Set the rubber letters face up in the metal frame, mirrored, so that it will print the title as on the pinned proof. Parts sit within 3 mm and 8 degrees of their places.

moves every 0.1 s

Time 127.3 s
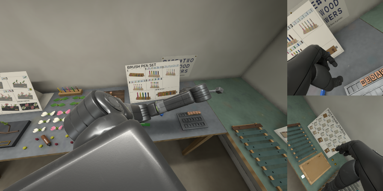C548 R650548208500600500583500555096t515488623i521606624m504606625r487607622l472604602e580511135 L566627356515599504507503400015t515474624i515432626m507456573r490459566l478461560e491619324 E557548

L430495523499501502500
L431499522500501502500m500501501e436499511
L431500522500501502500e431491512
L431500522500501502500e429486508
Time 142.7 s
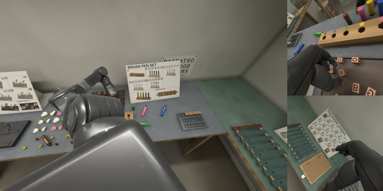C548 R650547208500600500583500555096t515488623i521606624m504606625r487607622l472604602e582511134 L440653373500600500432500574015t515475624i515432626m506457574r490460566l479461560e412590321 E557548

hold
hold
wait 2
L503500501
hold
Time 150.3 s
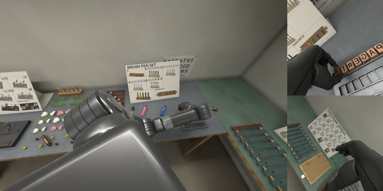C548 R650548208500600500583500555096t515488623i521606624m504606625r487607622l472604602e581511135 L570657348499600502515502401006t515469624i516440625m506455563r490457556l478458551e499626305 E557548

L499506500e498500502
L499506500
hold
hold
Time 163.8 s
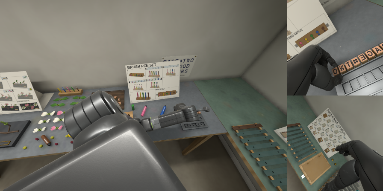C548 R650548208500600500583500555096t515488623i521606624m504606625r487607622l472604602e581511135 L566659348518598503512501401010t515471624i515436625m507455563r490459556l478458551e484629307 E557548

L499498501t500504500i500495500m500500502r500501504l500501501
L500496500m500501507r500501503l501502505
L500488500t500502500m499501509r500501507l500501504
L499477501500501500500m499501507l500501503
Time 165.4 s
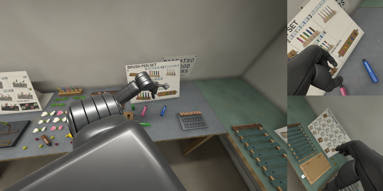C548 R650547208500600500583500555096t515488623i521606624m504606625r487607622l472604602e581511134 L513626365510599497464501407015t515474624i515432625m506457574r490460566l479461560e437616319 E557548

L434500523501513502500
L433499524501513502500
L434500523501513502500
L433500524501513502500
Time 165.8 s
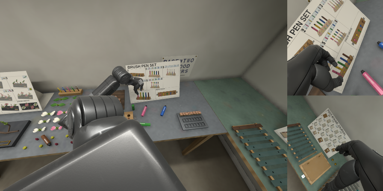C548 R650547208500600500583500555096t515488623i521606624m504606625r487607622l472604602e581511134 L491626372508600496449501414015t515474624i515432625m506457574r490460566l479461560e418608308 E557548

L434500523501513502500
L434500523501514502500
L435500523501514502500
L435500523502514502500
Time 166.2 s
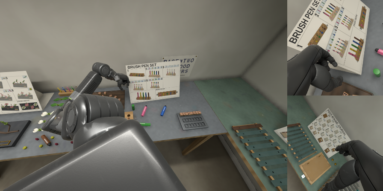C548 R650547208500600500583500555096t515488623i521606624m504606625r487607622l472604602e581511134 L465626381505600496434500425015t515474624i515432625m506457574r490460566l479461560e410601302 E557548

L435503523502513502500
L436508522502513502500
L441521520501514503500
L449535517502514503500
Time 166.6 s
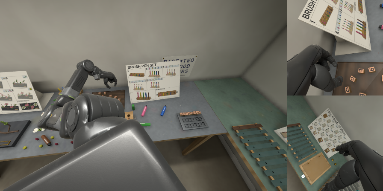C548 R650547208500600500583500555096t515488623i521606624m504606625r487607622l472604602e582511135 L437631390502600498421500439015t515474624i515432625m506457574r490460566l479461560e408597304 E557548

L463548513502513502500
L476553508502512502500
L489546504501510502500
L496534501501507502500
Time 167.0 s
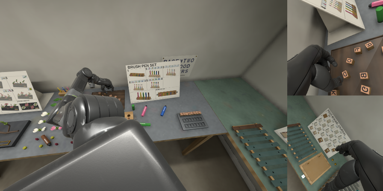C548 R650547208500600500583500555096t515488623i521606624m504606625r487607622l472604602e582511134 L428650393501600499412500452015t515474624i515432625m506457574r490460566l479461560e411599308 E557548

L500518500501504501500
hold
hold
hold
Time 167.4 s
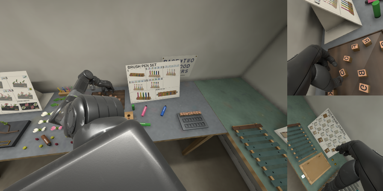C548 R650547208500600500583500555096t515488623i521606624m504606625r487607622l472604602e582511134 L428653393500600500411500454015t515474624i515432625m506457574r490460566l479461560e412600309 E557548

hold
hold
hold
L502499500
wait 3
L501505499
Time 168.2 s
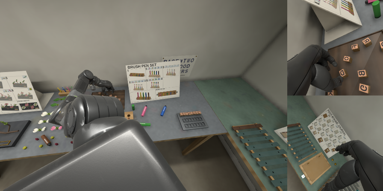C548 R650547208500600500583500555096t515488623i521606624m504606625r487607622l472604602e582511134 L428653393500600500411500454015t515474624i515432625m506457574r490460566l479461560e412600309 E557548

L501511499500499500500
L501515499
L501515501
L501512501
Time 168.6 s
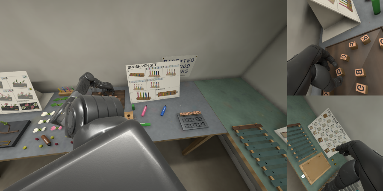C548 R650547208500600500583500555096t515488623i521606624m504606625r487607622l472604602e582511134 L428659393500600500412500453015t515474624i515432625m506457574r490460566l479461560e414602309 E557548

L501509500
hold
hold
hold
Lt500499500i500501500
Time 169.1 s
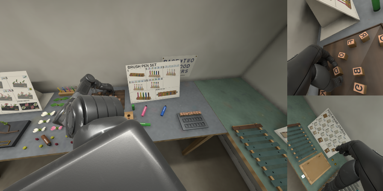C548 R650547208500600500583500555096t515488623i521606624m504606625r487607622l472604602e582511134 L428661393500600500412500453015t515474624i515432625m506457574r490460566l479461560e415603310 E557548

Lt500497500i500503500
L501499501500499500500
Lt500497500i500504500
Lt500497500i500504500
L501498500i500504500
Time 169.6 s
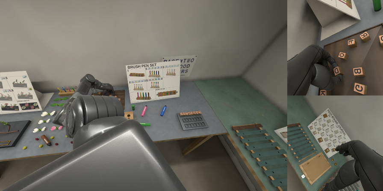C548 R650547208500600500583500555096t515488623i521606624m504606625r487607622l472604602e582511134 L428661393500600500412500452009t515471624i516436625m506457574r490460566l479461560e415603310 E557548

L501488500t500497500i500504500
L502474499500501500500t500501500i500501500
L504455499500500500500t501489497i502512496m500500498r500499499l500499499
L508442497500498500500t502476491i504523490m500500497r500500497l500500497
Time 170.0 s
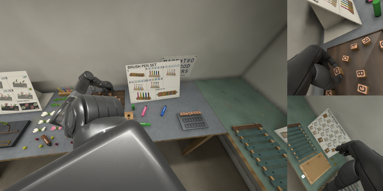C548 R650547208500600500583500555096t515488623i521606624m504606625r487607622l472604602e582511134 L429655393500600500412500453008t515470624i516438625m506457574r490460566l479461560e412600308 E557548

L519437492500496500500t503468486i505529485m500500497l501500497
L531441486500495500500i505528486m500500497r500500497l501500497
L546453480500495500500t504469487i505529486m500500497r500500497l501499497
L556468476499494500500m500500497
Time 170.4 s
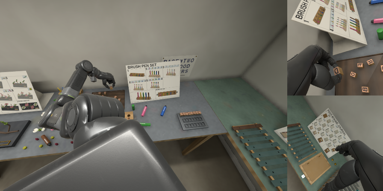C548 R650547208500600500583500555096t515488623i521606624m504606625r487607622l472604602e582511135 L439630388500600501415500448005t514468623i516440624m506457570r490460561l479460555e408597304 E557548

L564485473499494500500m500500497r500500497l500500498
L567494472499493500500m500500497l500500498
L568499471500492499500
L569499471500492499500m500500497r500499498l500499498
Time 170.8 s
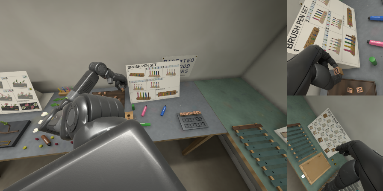C548 R650547208500600500583500555096t515488623i521606624m504606625r487607622l472604602e582511135 L464626377499600500420499440005t514468624i516440625m507457566r490460559l479460553e409600301 E557548

L568499472500491499500
L568499473500491500500
L569500474500490500500t505469486m500499499r500499499l500499499
L569500476500490499500
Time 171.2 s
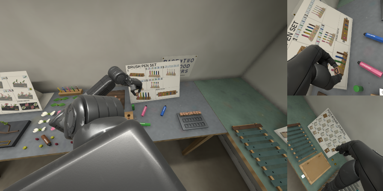C548 R650547208500600500583500555096t515488623i521606624m504606625r487607622l472604602e581511135 L490626367499600501428500431005t515468624i516439625m507456564r490459557l478459551e415604307 E557548

L569499477499489499500
L570499478499488499500m500499499r499498499
L570499480500488500500e561517542
L570500481500488500500e573522533
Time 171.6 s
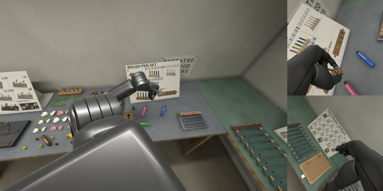C548 R650547208500600500583500555096t515488623i521606624m504606625r487607622l472604602e581511134 L516626358499600500439500420006t515468623i516439625m507455563r490457556l478458551e432610323 E557548

L571500481500487500500
L572500482499486500500
L572500483500486500500
L573499484500486500500
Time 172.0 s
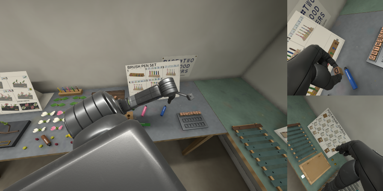C548 R650548208500600500583500555096t515488623i521606624m504606625r487607622l472604602e581511134 L540626352499600500453499412006t515468623i516439625m507455563r490457556l478458551e465618329 E557548

L572499485500486499500
L571499486500485499500
L571501486500484500500
L570505487501483500500
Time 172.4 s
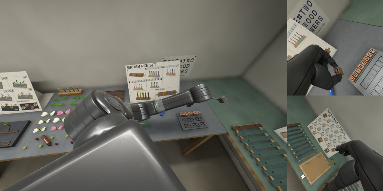C548 R650548208500600500583500555096t515488623i521606624m504606625r487607622l472604602e581511134 L568626347499600500472499404006t515468623i516439625m507455563r490457556l478458551e497617324 E557548

L566516488501483500500
L559530489500483499500
L543545492500483499500
L528554495500483499500e526492476
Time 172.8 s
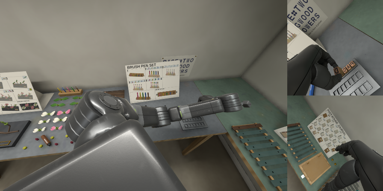C548 R650548208500600500583500555096t515488623i521606624m504606625r487607622l472604602e580511135 L595636342498600500497500400006t515468623i516439625m507455563r490457556l478458551e518611313 E557548

L513550498500486499500e514495487
L504538500500490499500e507496496
L499521501500494499500e502498501
hold
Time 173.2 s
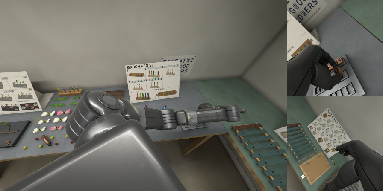C548 R650548208500600500583500555096t515488623i521606624m504606625r487607622l472604602e580511135 L599652341498600500512500401006t515468623i516439625m507455563r490457556l478458551e523609309 E557548

hold
L498500500
hold
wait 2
L497500501
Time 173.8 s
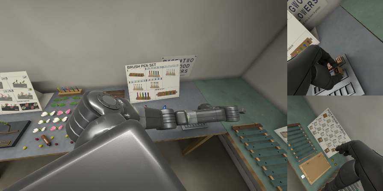C548 R650548208500600500583500555096t515488623i521606624m504606625r487607622l472604602e580511135 L599652341499600500513500401006t515468623i516439625m507455563r490457556l478458551e523609310 E557548

hold
L497499501
hold
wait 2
L499501499501499499500
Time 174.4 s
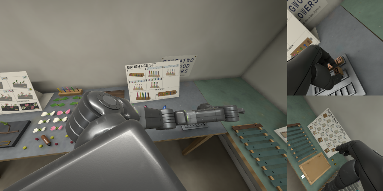C548 R650548208500600500583500555096t515488623i521606624m504606625r487607622l472604602e580511135 L598652341499600500513500401006t515468623i516439625m507455563r490457556l478458551e522609310 E557548

L499504498502499499500
L498508498
L498509500
hold
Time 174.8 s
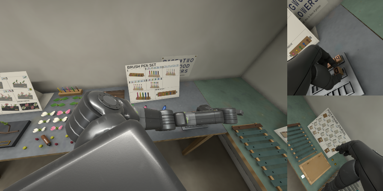C548 R650548208500600500583500555096t515488623i521606624m504606625r487607622l472604602e580511135 L598655341500600502513502401006t515468623i516439625m507455563r490457556l478458551e522610309 E557548

L499502500
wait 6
L499498500
hold
hold
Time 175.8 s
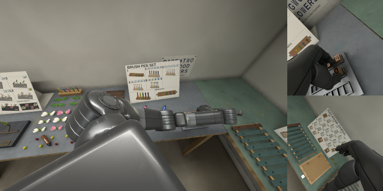C548 R650548208500600500583500555096t515488623i521606624m504606625r487607622l472604602e580511135 L598655341500600502513502401006t515468623i516439625m507455563r490457556l478458551e522610309 E557548

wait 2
L499500500500499500500
L499502501
L499504501
L499505500
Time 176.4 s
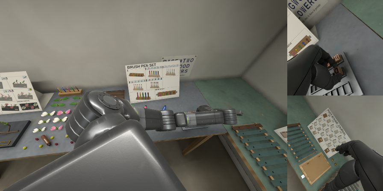C548 R650548208500600500583500555096t515488623i521606624m504606625r487607622l472604602e580511135 L598656341499600502514502401006t515468623i516439625m507455563r490457556l478458551e522610308 E557548

L499505500t506470486i506529486
L499505500e499499502
L499504500e499499503
Le500499502
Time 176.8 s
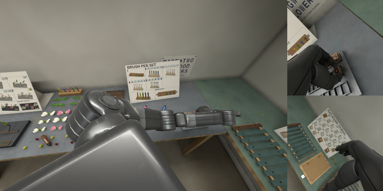C548 R650548208500600500583500555096t515488623i521606624m504606625r487607622l472604602e580511135 L598659341499600502514502401006t516467623i516439625m507455563r490457556l478458551e522610309 E557548

hold
hold
Lt504472488i506528487
Lt502486495i503514495
Lt500501500i500500501
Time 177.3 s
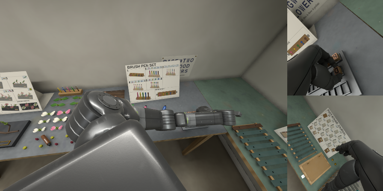C548 R650548208500600500583500555096t515488623i521606624m504606625r487607622l472604602e580511135 L598659341500600502514502401006t516468623i515439625m507455563r490457556l478458551e522610309 E557548

L499500501500501500500i500499500
Lt500501500i499499500
L499500501500501500500t501501500i500499499
L499499500t500503500i500497500
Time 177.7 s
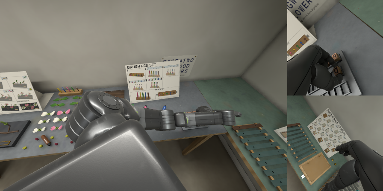C548 R650548208500600500583500555096t515488623i521606624m504606625r487607622l472604602e580511135 L598659341499600502513502401010t516470624i515436625m507455563r490457556l478458551e522610309 E557548

L498498500500501500500
L498496500t500503500i500498500m500500501r500500501l500500501
L498487501500500500500t500502500m500501505r500502504l500502504
L498475501500499500500i500499500m500502507r500501503l500501503
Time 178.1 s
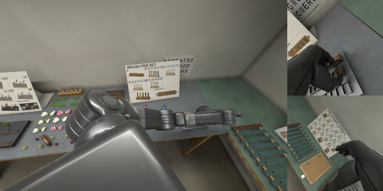C548 R650548208500600500583500555096t515488623i521606624m504606625r487607622l472604602e580511135 L598656341499600502513502401014t516473624i515434625m507456566r490459558l478460553e522610310 E557548

L495457502500500500500t499501500m500501507r500501506l501502505
L490445502500502501500t499501501i500499500r500501505l500500503
L482447503499503501500m499499503r500500504l500500503
L475456504499503502500r500500502l500500502
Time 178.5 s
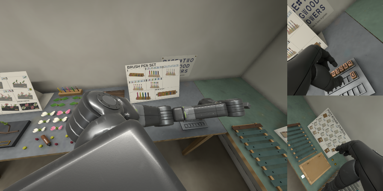C548 R650548208500600500583500555096t515488623i521606624m504606625r487607622l472604602e580511135 L595639341499600502511502401015t515475624i515432625m506456571r490459564l478460557e520609314 E557548

L472464505499503502500m500500502r500500502e488508502
L460469507500504502500m500500502l501500501e485524475
L445478510500504502500l501500501e479535457
L430488513500504503500e469536460
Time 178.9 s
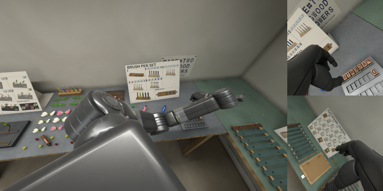C548 R650548208500600500583500555096t515488623i521606624m504606625r487607622l472604602e580511134 L577626344497600501505501400016t515475625i516432625m506456573r490459566l479460559e514617308 E557548

L425495515500504503500m500500501e462530474
L424500515500504503500e456525485
L425501516500504503500e454521492
L428500516500504503500e452517497
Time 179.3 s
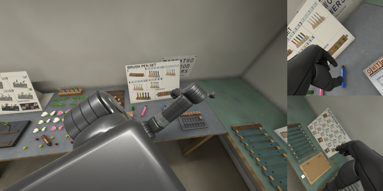C548 R650548208500600500583500555096t515488623i521606624m504606625r487607622l472604602e581511135 L552626349495600501500501400016t515475625i515432625m506456574r490459566l479460559e498627300 E557548

L428500517500504503500
L429500518500504503500
L429500519500505503500
L430500521500505503500
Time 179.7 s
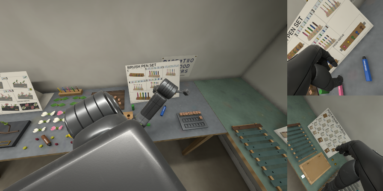C548 R650548208500600500583500555096t515488623i521606624m504606625r487607622l472604602e581511135 L521626356491600501493501400016t515475625i515432625m506456574r490459566l479460559e478632301 E557548

L430500522500504502500
L431500524500504502500
L432500525500504502500
L432500527501504503500
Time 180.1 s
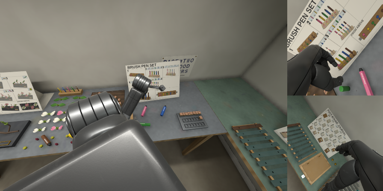C548 R650548208500600500583500555096t515488623i521606624m504606625r487607622l472604602e581512134 L498626364489599501488500401016t515475625i515432625m506456574r490459566l479460559e459631300 E557548

L433500528501504503500
L432500530500504503500
L434500530500504502500
L434501530501504502500
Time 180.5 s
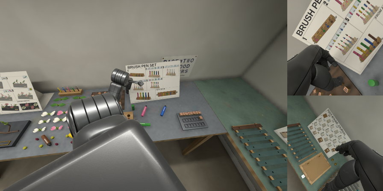C548 R650548208500600500583500555096t515488623i521606624m504606625r487607622l472604602e581512134 L469626376486599503481500402016t515475625i515432625m506456574r490459566l479460559e444627298 E557548

L435505530501504502500
L439517528501504502500
L445531526501504502500
L458546519501504502500
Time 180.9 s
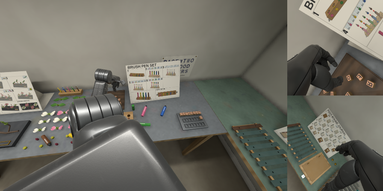C548 R650548208500600500583500555096t515488623i521606624m504606625r487607622l472604602e581512134 L445634387484599504475500403016t515475625i515432625m506456574r490459566l479460559e435623296 E557548

L472554513500504503500
L486552506500504502500
L496541503501503502500
L501524500
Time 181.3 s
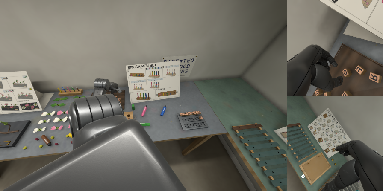C548 R650548208500600500583500555096t515488623i521606624m504606625r487607622l472604602e582512134 L439652389482598505471500404016t515475625i516432625m506456574r490459566l479460559e434624291 E557548

L502510500
hold
hold
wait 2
L503500501
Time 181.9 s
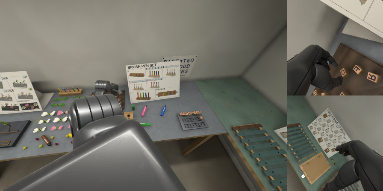C548 R650548208500600500583500555096t515488623i521606624m504606625r487607622l472604602e581512134 L439653389482598506471500404016t515475625i515432625m506456574r490459566l479460559e435625290 E557548

hold
L503500501
hold
hold
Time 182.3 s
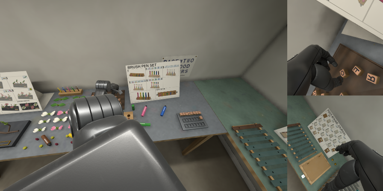C548 R650548208500600500583500555096t515488623i521606624m504606625r487607622l472604602e581512134 L440653389482598506471500404016t515475625i516432625m506456574r490459566l479460559e435625290 E557548

hold
L499506501
L498511501
L498516501499499500500
L500516501
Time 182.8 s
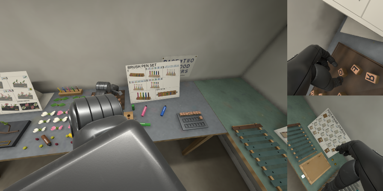C548 R650548208500600500583500555096t515488623i521606624m504606625r487607622l472604602e581512134 L439657390482598506471500404016t515475625i515432625m506456574r490459566l479460559e436625289 E557548

L501514500
L501509500
L500504500
hold
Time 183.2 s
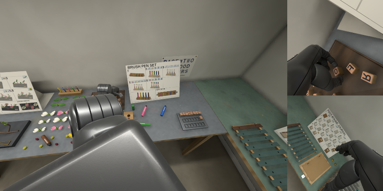C548 R650548208500600500583500555096t515488623i521606624m504606625r487607622l472604602e581512134 L439661390482598505472500404016t515475625i515432625m506456574r490459566l479460559e436626289 E557548

L501500501
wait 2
Lt500494500i500504500
L501499501500501500500
Lt500495500i500504500
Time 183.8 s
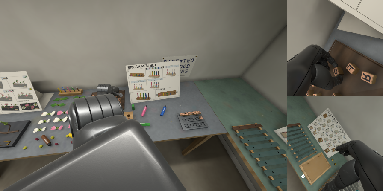C548 R650548208500600500583500555096t515488623i521606624m504606625r487607622l472604602e581512134 L439661390482598505472500404012t515472625i516434625m506456574r490459566l479460559e436626289 E557548

L500500500t500495500i500504500
L500500500500501500500t500495500i500504500
L500498500t500494498i500505498
L501488501500500500500t502482493i503518493m500500497r500500498l500500498
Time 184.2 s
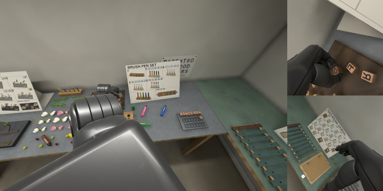C548 R650548208500600500583500555096t515488623i521606624m504606625r487607622l472604602e581512134 L439661390482598505470500405007t515468625i515436626m506456574r490459566l479460559e436625289 E557548

L503475499500501500500t503471487i505528487r500500497
L512460492500510500500t504468485i506530486m500500497l501500497
L523453482500522500500i505530486m500500497r500500497
L539460470500530500500t504470486m500500497r500500497l501499498
